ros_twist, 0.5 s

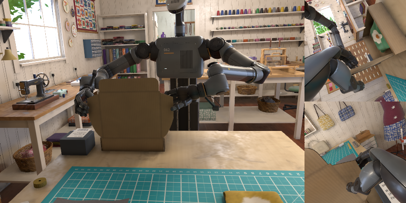R 644 -300 209, 39 80 -46, 90 -44 0, 48, tips 17 15 123, 26 79 125, 6 79 124, -15 79 121. L 595 31 208, 65 -68 -35, 72 69 0, 50, tips 17 -14 124, 27 -80 125, 6 -80 125, -16 -80 121. Base. Camera 1529 218 470, -93 -26 -24, -26 97 -4

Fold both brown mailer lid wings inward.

right_twist: {linear: {x: 0.000, y: 0.000, z: 0.000}, angular: {x: 0.00, y: 0.00, z: 0.00}}
right_gripper: {position: 0.035}
right_thumb: {thumb_x: 0.000, thumb_y: 0.014, thumb_z: 0.000}
right_index: {index_x: -0.001, index_y: -0.015, index_z: 0.000}
right_middle: {middle_x: 0.000, middle_y: -0.015, middle_z: 0.000}
right_ring: {ring_x: 0.001, ring_y: -0.015, ring_z: 0.000}
left_twist: {linear: {x: 0.000, y: 0.000, z: 0.000}, angular: {x: 0.00, y: 0.00, z: 0.00}}
left_gripper: {position: 0.035}
left_thumb: {thumb_x: 0.000, thumb_y: -0.017, thumb_z: 0.000}
left_index: {index_x: -0.001, index_y: 0.015, index_z: 0.000}
left_middle: {middle_x: 0.000, middle_y: 0.015, middle_z: 0.000}
left_ring: {ring_x: 0.001, ring_y: 0.015, ring_z: 0.000}
cmd_vel: {linear: {x: 0.000, y: 0.000}, angular: {z: 0.000}}
